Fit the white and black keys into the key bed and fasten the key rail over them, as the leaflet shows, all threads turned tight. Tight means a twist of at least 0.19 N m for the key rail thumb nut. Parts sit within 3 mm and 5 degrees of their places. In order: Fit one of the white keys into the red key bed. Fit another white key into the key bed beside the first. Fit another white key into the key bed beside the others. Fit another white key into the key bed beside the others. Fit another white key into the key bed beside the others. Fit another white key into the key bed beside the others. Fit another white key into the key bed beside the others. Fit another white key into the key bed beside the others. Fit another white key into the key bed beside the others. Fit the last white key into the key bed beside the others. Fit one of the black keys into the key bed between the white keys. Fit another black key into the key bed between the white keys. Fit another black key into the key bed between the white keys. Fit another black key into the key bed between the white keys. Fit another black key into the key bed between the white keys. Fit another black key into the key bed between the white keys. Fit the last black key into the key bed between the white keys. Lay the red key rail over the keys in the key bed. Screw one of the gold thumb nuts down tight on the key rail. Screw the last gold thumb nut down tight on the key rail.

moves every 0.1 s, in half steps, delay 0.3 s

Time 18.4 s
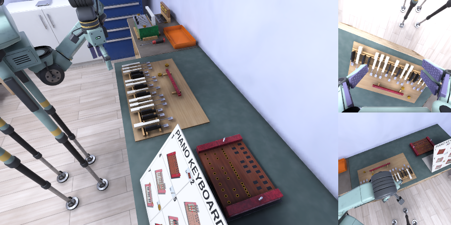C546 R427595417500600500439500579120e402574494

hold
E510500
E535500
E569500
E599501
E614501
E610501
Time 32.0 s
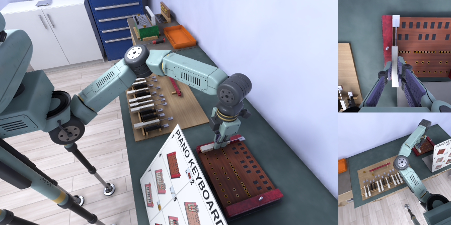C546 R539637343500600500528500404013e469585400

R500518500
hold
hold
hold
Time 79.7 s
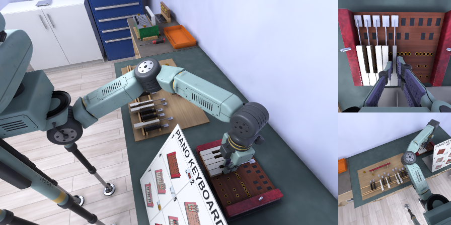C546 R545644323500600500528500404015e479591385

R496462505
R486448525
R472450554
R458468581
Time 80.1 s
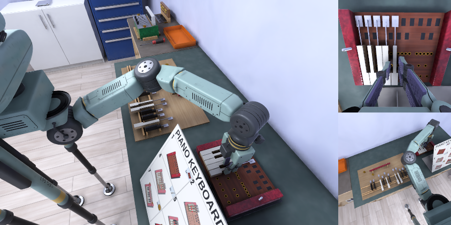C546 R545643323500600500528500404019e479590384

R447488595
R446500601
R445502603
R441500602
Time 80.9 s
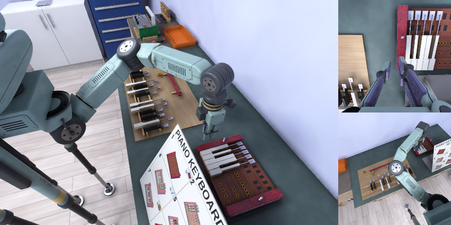C546 R528633354501600500528500404019e459584412

R426500589
R423500586
R421500587
R419502585
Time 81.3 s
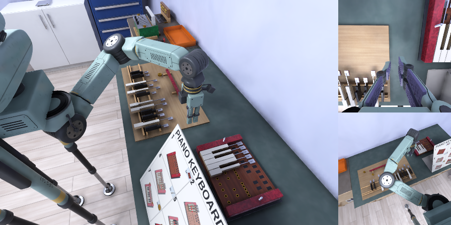C546 R514633373501600500528500404019e441585427

R419502585
R420500583
R420500583
R420500583
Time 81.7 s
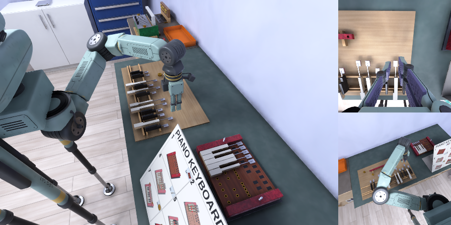C546 R498633391501600500528500404019e420587436

R419500585e392502498
R419502585e393496490
R420500583
R422500582e408500480
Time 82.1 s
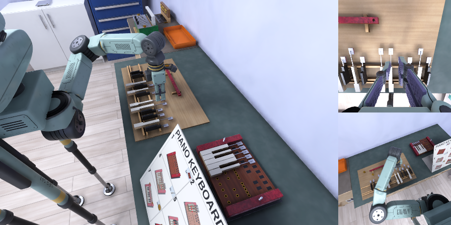C546 R481633408501600500528500404019e398592440

R427502579e414490473
R440508564e434496477
R456514545
R476520526
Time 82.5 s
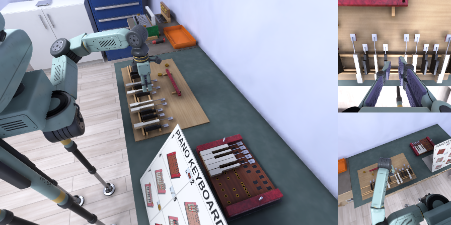C546 R464633426501600500528500404019e377592438

R488520513
R497518503
R499514502
R500508500
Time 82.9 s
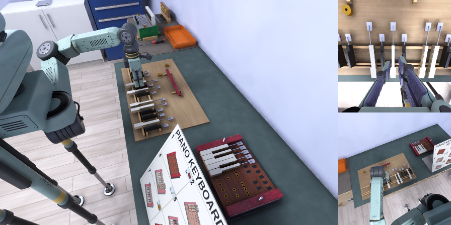C546 R454636436500600500528500404019e366594434

R500504500
R500502500
hold
hold
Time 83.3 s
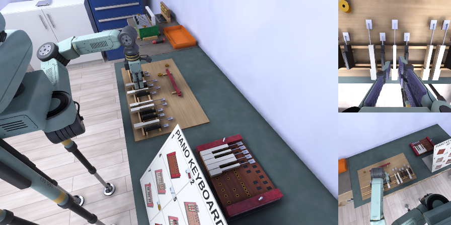C546 R454639436500600500528500404019e365595435

hold
R500510500
R500520500
R500528500
R500528500
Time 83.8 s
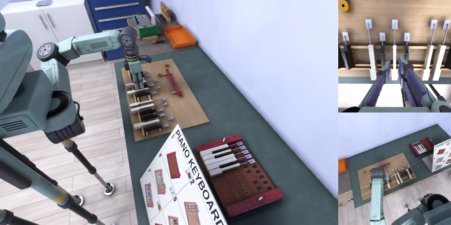C546 R454639436500600500528500404019e365595435

R500522500
R500514500
R500508500
hold
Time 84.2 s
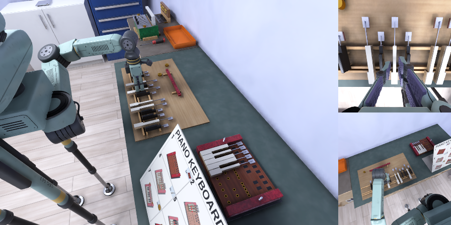C546 R454644437500600500528500404019e365597435

hold
hold
R500500500500500500481
hold
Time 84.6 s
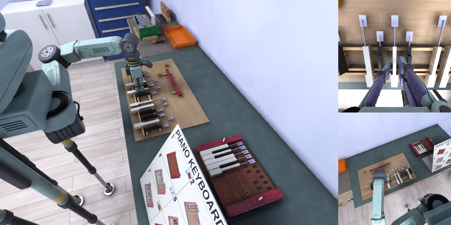C546 R454646436500600500528500404019e364598435

hold
hold
hold
hold
hold
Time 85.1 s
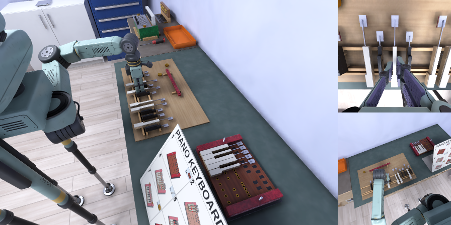C546 R454646436500600500528500404009e365598435

hold
R500490500
R498472499
R504446495
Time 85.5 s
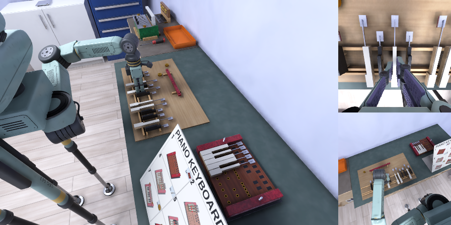C546 R454646436500600500528500404008e365598435

R512420489
R532424468
R557458441
R575486422
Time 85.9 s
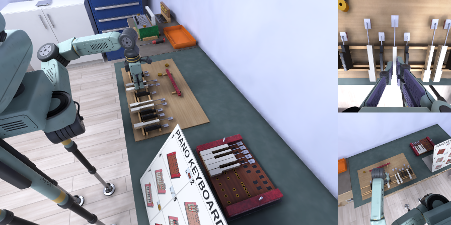C546 R454638436500600500528500404008e365596435

R580498417
R581500415
R581500415
R580500417e600482500
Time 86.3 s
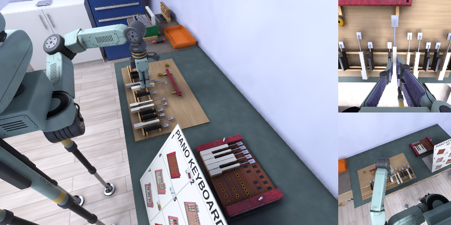C546 R466630424500600500528501404008e376587436

R580500419e607508506
R580500417e613512499
R581500415
R581500415
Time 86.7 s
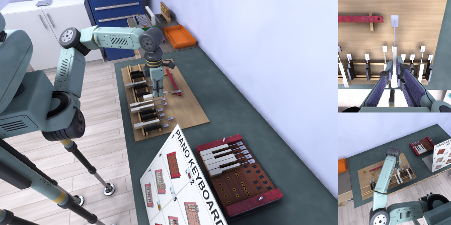C546 R483630406499600500528501404008e396581436

R581500415e614512475
R578500418e610522472
R578502418
R576500412
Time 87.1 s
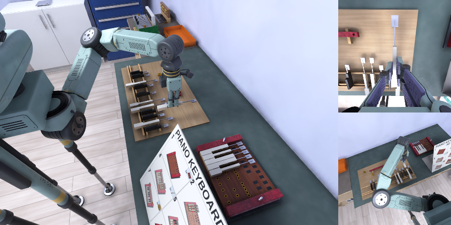C546 R500630389499600501528501404008e419581434

R574500409
R568500409
R565500406
R562500401
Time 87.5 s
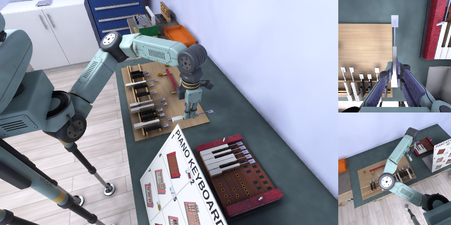C546 R515630371499600500528500404008e442583425

R558500402
R557498398
R555498397
R554500401
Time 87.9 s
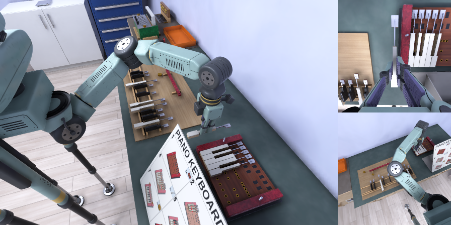C546 R529630351499600500528501404008e459582411

R551502402
R544508419
R532518439
R521526462
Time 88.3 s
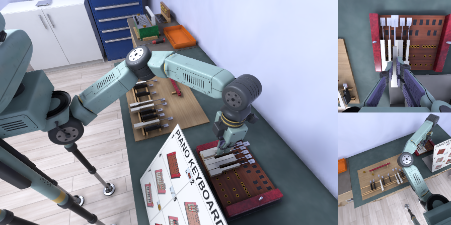C546 R540630330499600500528501404008e473583392

R511528482
R505522497
R502516501
R502510501
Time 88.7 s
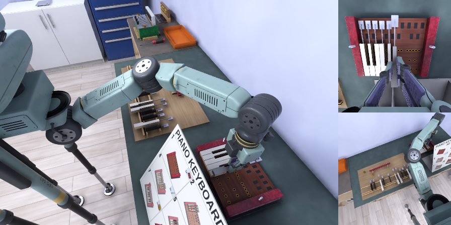C546 R546634318500600501528501404008e479586378

R500506500
hold
hold
hold
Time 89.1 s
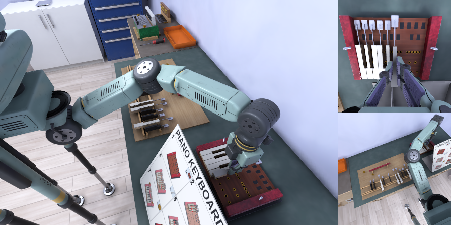C546 R546637318500600500528500404008e480587378

hold
R500510500
R500518500
R499524502
R499524502
R500522500
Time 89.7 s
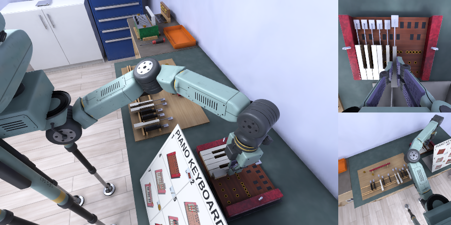C546 R546638318500600500528500404008e480588379

R500516500
R500508500
hold
hold
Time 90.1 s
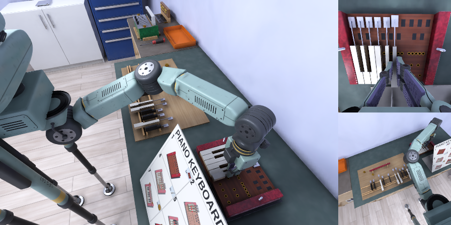C546 R546643318500600500528500404008e480590380

R500500500500500500511
hold
hold
hold
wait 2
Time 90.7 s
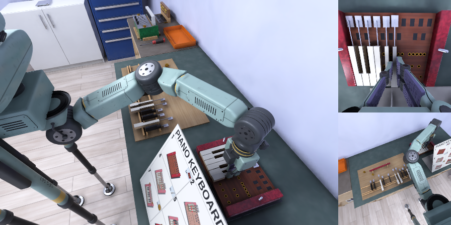C546 R546644318500600500528500404008e481590380

hold
hold
R500498500
R500482500
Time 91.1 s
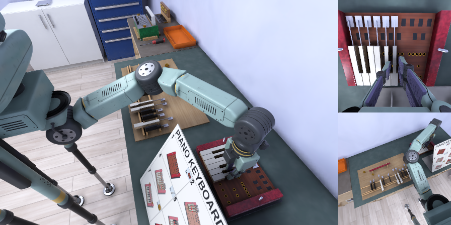C546 R546644318500600500528500404019e481590380

R499464504
R486448525
R472450552
R460464580
R452488592
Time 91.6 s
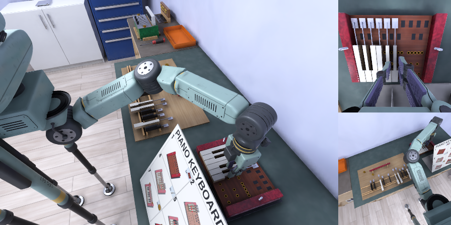C546 R546639319500600500528500404019e480588379

R448500600
R445502603
R446500601e438504586
R446500601
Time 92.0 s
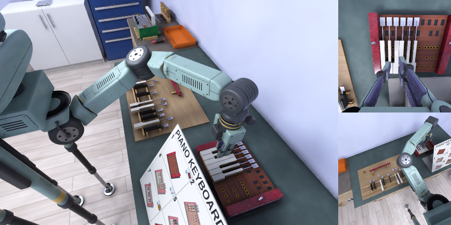C546 R537633335501600500528500404019e472583393

R444502598
R441502597
R437500596
R435500594
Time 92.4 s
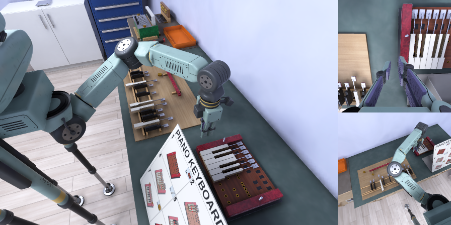C546 R526633356501600500528500404019e459583412

R432502593
R428502590
R427500587
R429500586
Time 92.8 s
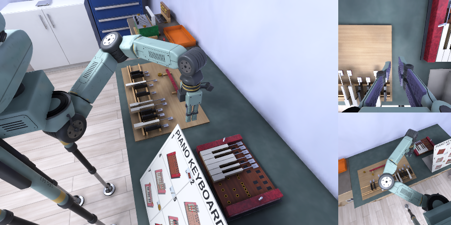C546 R513633376501600500528500404019e441584426

R429500588
R427500587
R424500588
R427502587
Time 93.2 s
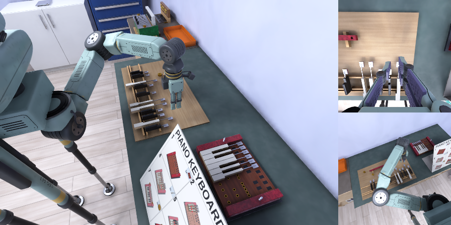C546 R498633394501600500528500404019e421586435

R426502589e411530512
R426500589e413524504
R426500589e407496490
R429500586e413490483
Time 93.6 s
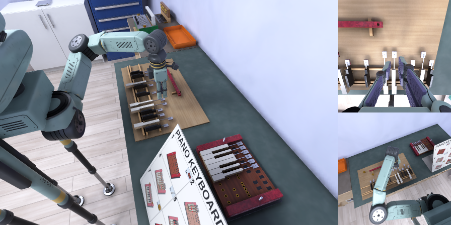C546 R483633412501600500528500404019e401590440

R427500587e420502483
R429500586e430510484
R429500586e433486474
R433500581e441484474
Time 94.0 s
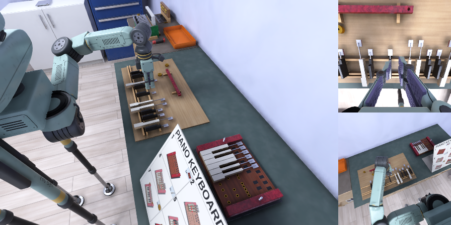C546 R468633430501600500528500404019e381592439

R446508564
R462518543
R480522525
R490520512
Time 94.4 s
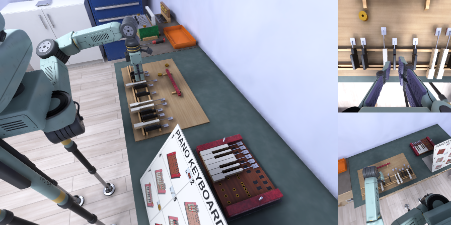C546 R453633447500600500528500404019e367591434

R496516505
R499512502
R500508500
R501506498
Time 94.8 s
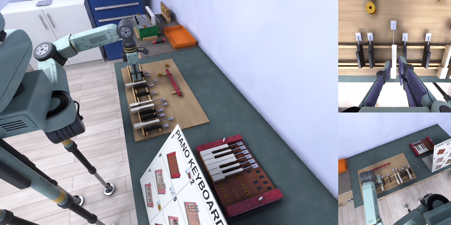C546 R449637452500600500528500404019e363594433

hold
hold
hold
R500510500
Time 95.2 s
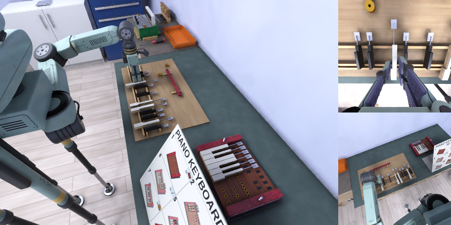C546 R449639452500600500528500404019e362595433

R500520500
R500526500
R500526500
R500522500
R500516500
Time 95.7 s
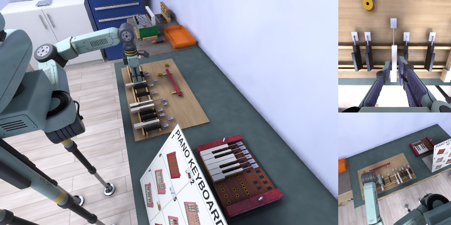C546 R449642452500600500528500404019e362596434

R500508500
hold
hold
R500500500500502500481
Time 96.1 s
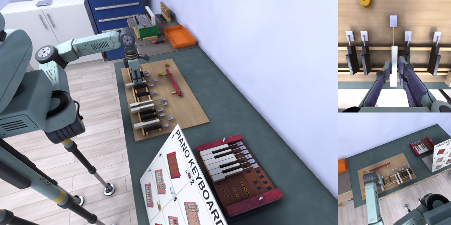C546 R449646452500600500528500404019e362598434

hold
hold
hold
hold
hold
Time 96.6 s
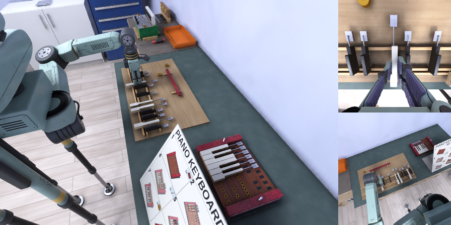C546 R449646452500600500527500404014e362598434

hold
hold
R500496500
R500480500
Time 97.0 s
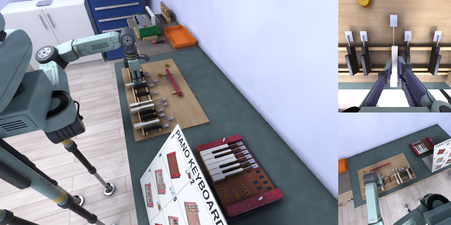C546 R449646452500600500527500404013e362598434

R502460499
R509434492
R520420481
R544440456
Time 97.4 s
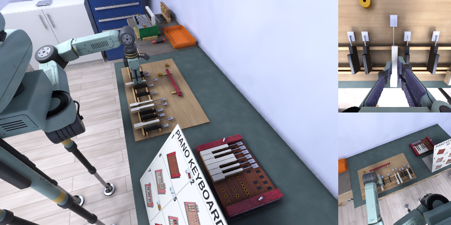C546 R449643452500600500527500404013e362598434

R567472434
R579494421
R582498420
R582500420
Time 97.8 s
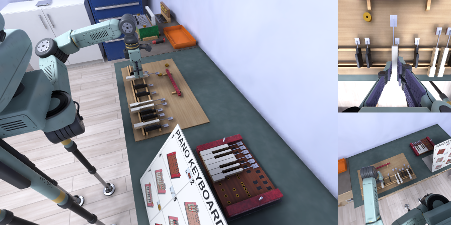C546 R456630446500600500527500404013e367590434

R582500420
R582500418
R580500419
R579500421e598510506
